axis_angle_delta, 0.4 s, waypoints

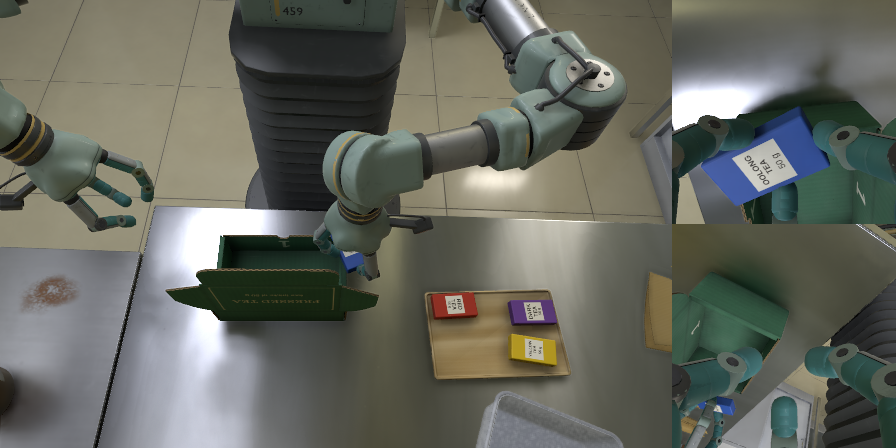R 475 -256 195, 0 42 -91, -100 0 0, 32, tips 0 -24 147, 21 12 147, -21 12 147. L 501 80 114, 2 1 -100, 90 44 2, 43, tips 0 29 146, 26 -15 146, -27 -15 146. Base. Camera 791 48 789, -45 0 -89, -4 100 2

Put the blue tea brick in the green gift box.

right position: 0.0 -0.1 0.0; thumb: 0.0 0.0 0.0; index: 0.0 0.0 0.0; middle: 0.0 0.0 0.0
left position: 1.5 -15.3 -1.7; rotation: 0.03 -0.12 -0.99 22.3; gripper: 2.9; thumb: 0.0 -0.9 -0.3; index: -1.5 0.5 -0.5; middle: 1.5 0.7 -0.6
base: 0.0 0.0 0.0
